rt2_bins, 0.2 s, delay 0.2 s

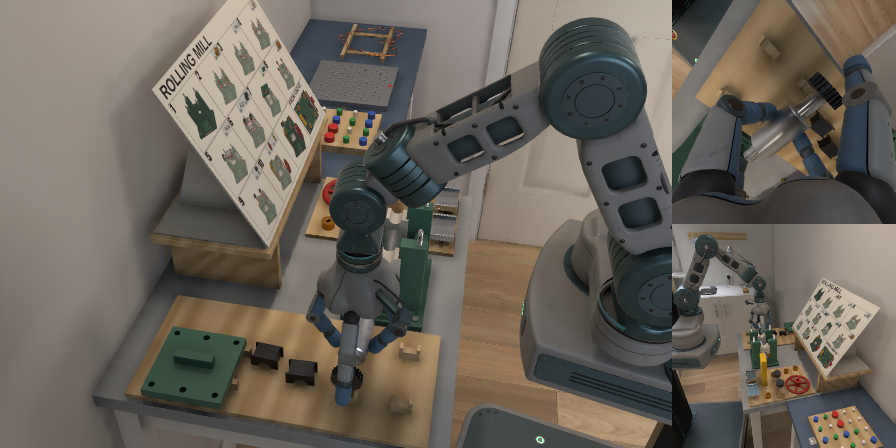R 387 244 80, 0 0 -100, 98 19 0, 35, tips 0 -26 157, 99 0 156, 0 28 157, -98 0 155. Base. Camera 156 875 849, 30 -71 -63, -92 -39 0

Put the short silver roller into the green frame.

0 126 104 162 128 128 128 223 128 128 128 128 128 128 128 128 128 128 128 128 128 128 128
